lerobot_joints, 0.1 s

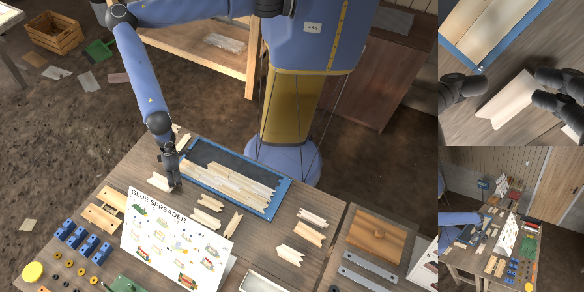R joints 95 78 -116 107 -69 -5 104, 581 -605 61, -1 1 -100, 97 24 -1, 50, tips 0 -37 161, 15 36 162, -15 36 162. Torso joints 780. Base. Camera 1330 -368 1326, -58 -3 -81, -4 100 -1
{"j1.pos": 94.5, "j2.pos": 77.6, "j3.pos": -116.4, "j4.pos": 107.0, "j5.pos": -68.8, "j6.pos": -5.1, "j7.pos": 104.1, "grip.pos": 33, "thumb_x.pos": 0.0, "thumb_y.pos": -36.7, "thumb_z.pos": 160.9, "index_x.pos": 15.2, "index_y.pos": 36.1, "index_z.pos": 162.4, "middle_x.pos": -15.2, "middle_y.pos": 36.1, "middle_z.pos": 162.4, "t1.pos": 780.5, "forward.pos": 0.0, "left.pos": 0.0, "turn_left.pos": 0.0}

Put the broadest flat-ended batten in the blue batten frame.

{"j1.pos": 92.5, "j2.pos": 78.0, "j3.pos": -114.3, "j4.pos": 103.6, "j5.pos": -68.7, "j6.pos": -4.7, "j7.pos": 121.3, "grip.pos": 33, "thumb_x.pos": 0.0, "thumb_y.pos": -36.8, "thumb_z.pos": 161.3, "index_x.pos": 15.2, "index_y.pos": 36.1, "index_z.pos": 162.5, "middle_x.pos": -15.2, "middle_y.pos": 36.1, "middle_z.pos": 162.5, "t1.pos": 780.5, "forward.pos": 0.0, "left.pos": 0.0, "turn_left.pos": 0.0}
